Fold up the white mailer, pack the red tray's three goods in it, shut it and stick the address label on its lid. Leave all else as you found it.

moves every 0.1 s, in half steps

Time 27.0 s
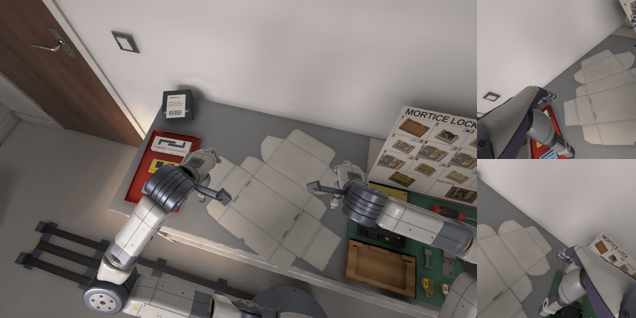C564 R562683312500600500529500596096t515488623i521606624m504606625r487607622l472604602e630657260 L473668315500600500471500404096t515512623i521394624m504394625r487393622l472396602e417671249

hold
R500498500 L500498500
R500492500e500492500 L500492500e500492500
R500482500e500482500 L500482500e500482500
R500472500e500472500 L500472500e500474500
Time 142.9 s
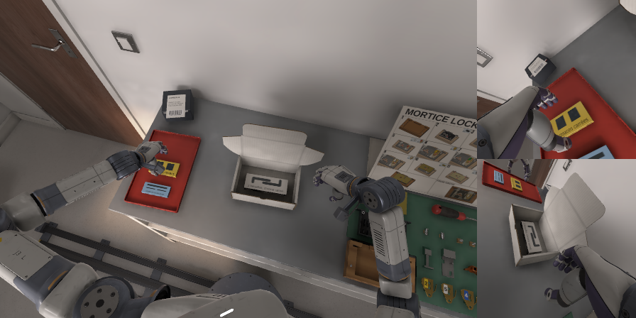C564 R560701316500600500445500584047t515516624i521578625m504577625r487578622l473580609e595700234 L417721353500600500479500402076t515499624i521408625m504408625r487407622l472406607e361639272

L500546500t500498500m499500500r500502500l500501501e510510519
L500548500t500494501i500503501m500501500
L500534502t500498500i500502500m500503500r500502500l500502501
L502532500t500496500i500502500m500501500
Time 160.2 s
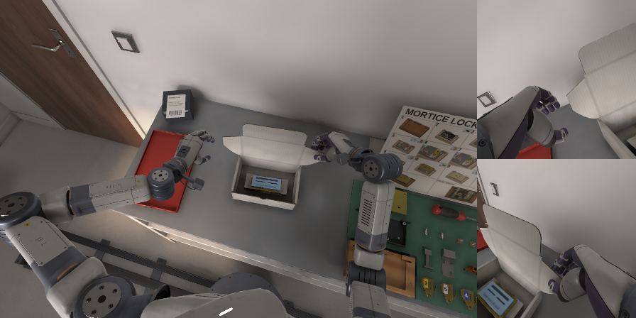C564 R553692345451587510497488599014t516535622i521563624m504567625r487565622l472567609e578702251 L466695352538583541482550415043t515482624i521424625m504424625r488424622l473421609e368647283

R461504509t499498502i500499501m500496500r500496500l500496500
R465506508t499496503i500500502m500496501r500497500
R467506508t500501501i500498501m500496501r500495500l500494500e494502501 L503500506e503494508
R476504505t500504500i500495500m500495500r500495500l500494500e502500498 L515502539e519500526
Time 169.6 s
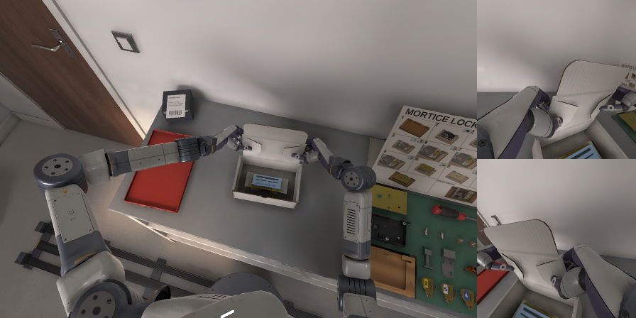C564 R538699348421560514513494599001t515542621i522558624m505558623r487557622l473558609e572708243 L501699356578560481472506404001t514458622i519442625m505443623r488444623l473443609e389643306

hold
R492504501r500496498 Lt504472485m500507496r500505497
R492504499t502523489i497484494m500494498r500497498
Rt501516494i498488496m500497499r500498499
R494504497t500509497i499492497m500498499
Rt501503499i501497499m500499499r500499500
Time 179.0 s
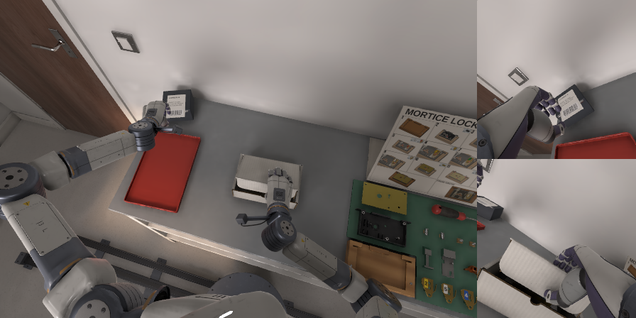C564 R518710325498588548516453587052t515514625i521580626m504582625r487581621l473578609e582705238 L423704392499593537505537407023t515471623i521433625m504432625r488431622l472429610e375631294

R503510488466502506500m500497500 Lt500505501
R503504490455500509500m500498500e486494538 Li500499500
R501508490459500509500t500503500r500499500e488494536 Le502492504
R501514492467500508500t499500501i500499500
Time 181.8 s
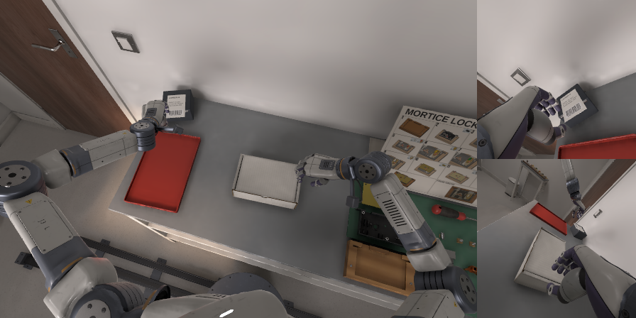C564 R547702325487599503409486539027t515526624i521568625m504568625r487568621l473570609e613677247 L423704392498593538505538408027t515475624i521432625m504432625r488431622l472429610e376631295

hold
R500502502
R500504502
hold
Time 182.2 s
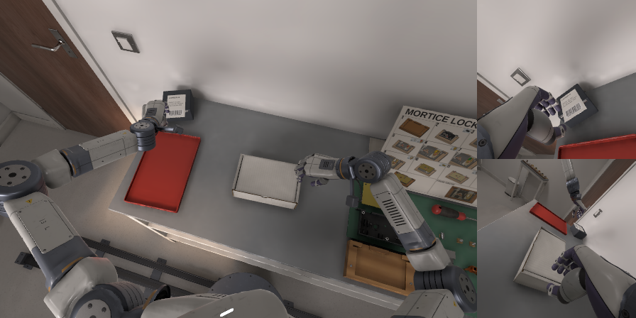C564 R547703325487599503409486539027t515526624i521568625m504568625r487568621l473570609e612677247 L423704392498593538505538408027t515475624i521432625m504432625r488431622l472429610e376631295

hold
hold
Re500500500 L506518499520500502500t500498500r500501500l500501500e495542494
L510534497543498503500t500493499i500502500m500502500r500502500l500502500
L511546495555498504500t500499500i499500500m500501500
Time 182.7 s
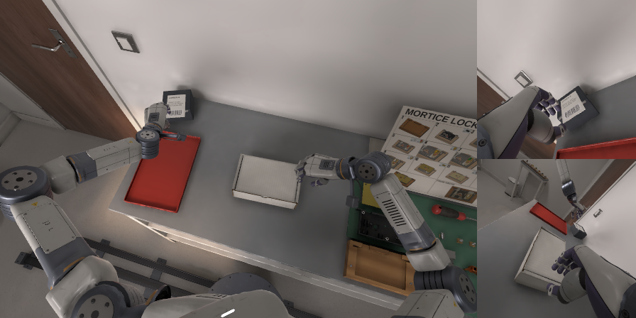C564 R547703325487599503409486539027t515526624i521568625m504568625r487568621l473570609e612677247 L424707392496586551505551414024t515472624i521433625m504433625r488432622l472430610e375639295

L516546498559500503500t500495499i500502500m500502500
L518550500559502501500t500501500i500500501m501500500
R502500500 L517548504557502502500t500496500i500502500m500501500e553582522
L514536513540502501500t500501501i500501500e553560524
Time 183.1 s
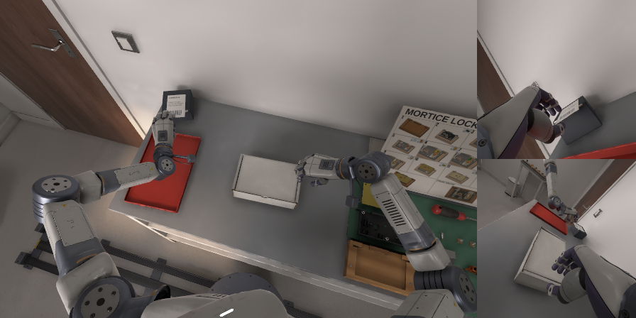C564 R547703325487599503409486539027t515526624i521568625m504568625r487568621l473570609e612677247 L427716394495558582503582442021t515470624i521434626m504434625r488433622l472431610e383656297

L507518527520500502500t500502501
L500506536
L499504540t499500500i500501500m500501500r500501500l500502500
L497502530500500500500t500495500i500505500m500505500r500505500l500506500
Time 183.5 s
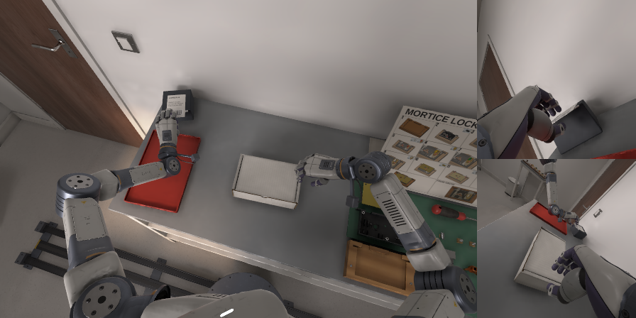C564 R547703325487599503409486539027t515526624i521568625m504568625r487568621l473570609e612677247 L427718401495550586503587450021t515471624i521435625m504435625r488434622l472432610e390661301

Lr500505500
L498500502t500496500i500505500m500505500r500505500l500506499
Lt500496500i500505500m500505500r500505500l500506499
Lt500496500i500505500m500505500r500505500l500506500
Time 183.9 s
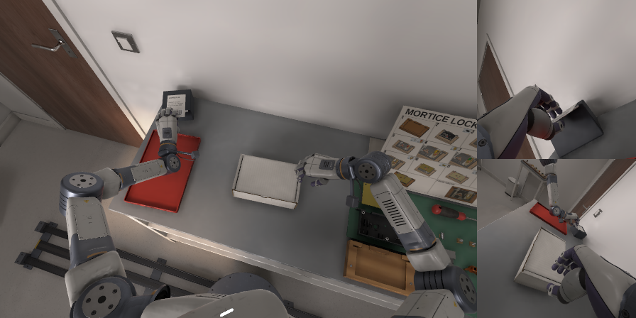C564 R547703325487599503409486539027t515526624i521568625m504568625r487568621l473570609e612677247 L427718403495550587503587450009t515466624i521441625m504441625r488440622l472440609e391661302

Lt500496500i500505500m500505500r500505500l500505500
Lt500496500i500505500m500505500r500505500l500505500
Lt500496500i500505500m500505500r500505500l500504500
Lt500495500i500501500m501500500r500504500
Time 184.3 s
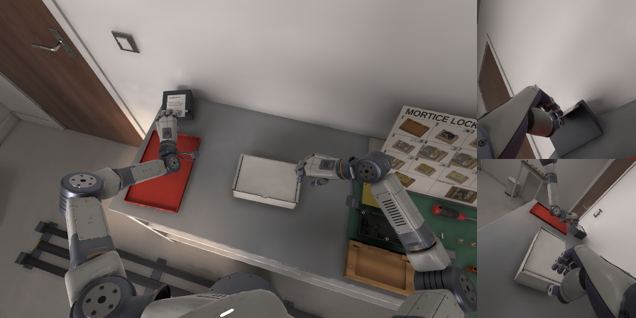C564 R547703325487599503409486539027t515526624i521568625m504568625r487568621l473570609e612677247 L427718403495550587503587450002t515463625i521446626m504446626r488446622l472446609e391661302

Lt500496499i500503499m500502499r500506500l500504500
L500502502t501492497i500505498m500503498
Lt501489496i499508497m500505498r500503499
Lt501486495r501504498
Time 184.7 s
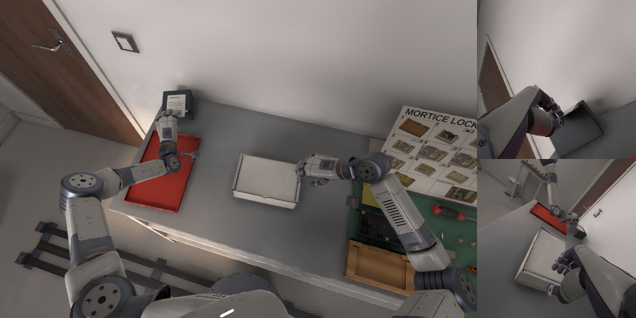C564 R547703325487599503409486539027t515526624i521568625m504568625r487568621l473570609e612677247 L427718403495550587502587450000t515462625i521447626m504447625r487449623l472450609e391661302

Ll500501500
hold
hold
L501492492
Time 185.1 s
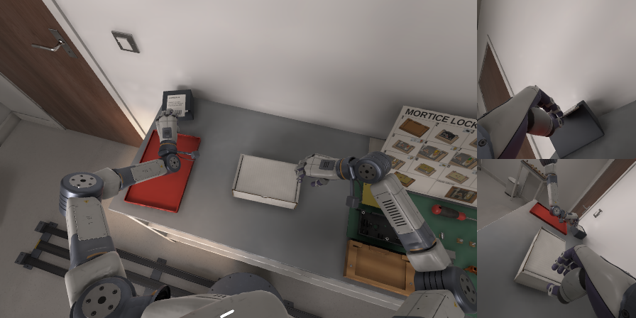C564 R547703325487599503409486539027t515526624i521568625m504568625r487568621l473570609e612677247 L427718403495549587502587451000t515461624i521447625m504447625r487449622l472451609e391661302

L500478484
L501466476496500498500
L501454476494500499500e464464486
L501444478486500498500e460448486
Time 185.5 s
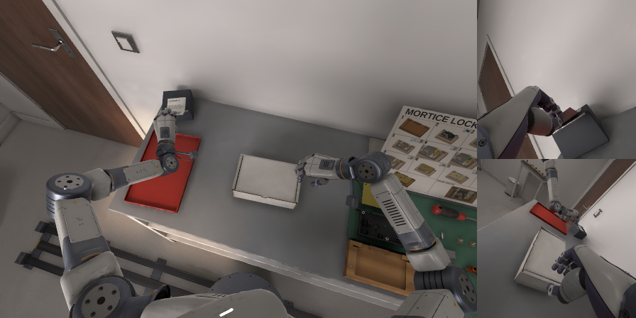C564 R547703325487599503409486539027t515526624i521568625m504568625r487568621l473570609e612677247 L427711399495552585503586448000t515458624i520447625m504448625r488453621l472451609e385656299

L502438480480500498500t501492497i500507497
L504436479476504501500
L511438473476510503500
L529448456475524507500
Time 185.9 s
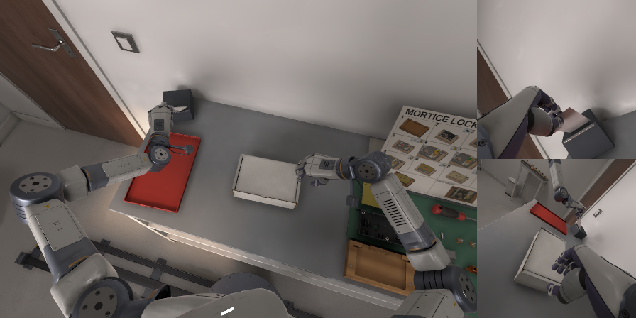C564 R547703325486599503409486539027t515526624i521568625m504568625r487568621l473570609e612677247 L429698393497565576501576435000t515459624i521448625m504448625r488453621l472451609e376644294

L552462442471542513500
L567474434468556518500
L573478431468560520500e475448473
Re500500500 L573480431470560518500e491440489
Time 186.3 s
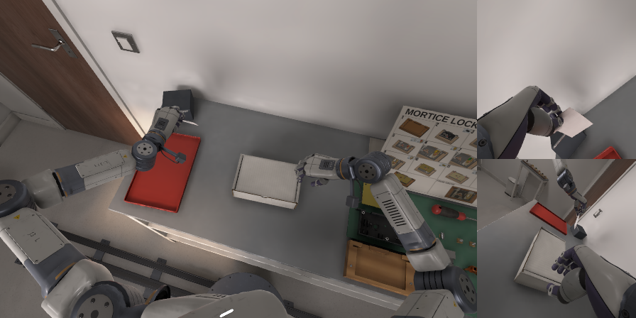C564 R547703325487599503409486539027t515526624i521568625m504568625r487568621l473570609e612677247 L442692379513581557466557425000t515459624i521448625m504448625r488453621l472451609e368634286

L571482435470558518500e504430504
L555486451477544513500e511440511
L533490472487528508500e514456513
L518498486491516505500e511468511
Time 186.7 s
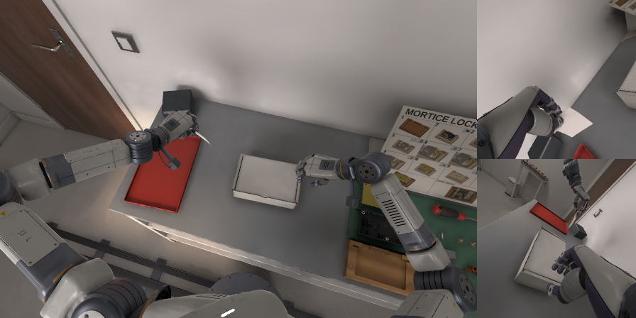C564 R547703325486599503409486539027t515526624i521568625m504568625r487568621l473570609e612677247 L454689367520590538438541433000t515459624i521448625m504448625r488453621l472451609e370623287

L515496488493514505500
L515498486494512505500
L517496486494512503500
L518496486492512503500
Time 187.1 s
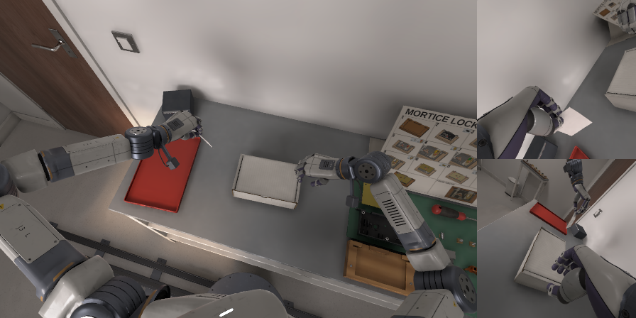C564 R547703325487599503409486539027t515526624i521568625m504568625r487568621l473570609e612677247 L458688364521593531431537438000t515459624i521448625m504448625r488453621l472451609e373616290

L515496488493512505500e522462514
L513498486493512507500e517472510
L515496486493512505500e513482509
L517496488494512503500e509490507
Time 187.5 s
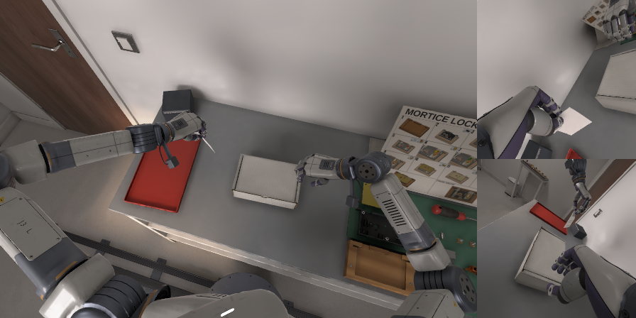C564 R547703325487599503409486539027t515526624i521568625m504568625r487568621l473570609e612677247 L461688361520595524424531443000t515459624i521448625m504448625r488453621l472451609e376609292

L517498488496512500500e509494507
L518498486496514500500e502506504
L519498488496514500500
L518498486496512500500
